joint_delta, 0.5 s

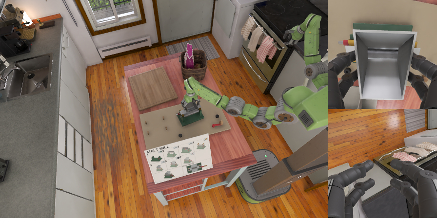R joints 5 31 52 56 120 149 129, 678 -245 372, 43 -4 -90, 87 -24 43, 27, tips 18 -21 146, 18 21 147, -18 21 146, -18 -22 147. L joints 45 27 54 27 52 -137 104, 474 585 184, 0 0 -100, 11 -99 0, 71, tips 18 45 146, 18 -42 146, -18 -42 146, -18 45 146. Torso joints 835. Base. Camera -295 870 1439, 54 -6 -84, -26 -96 -10

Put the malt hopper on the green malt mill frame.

L501496492506492512491499t500501500i500500500m500500500r500501500 B500500500
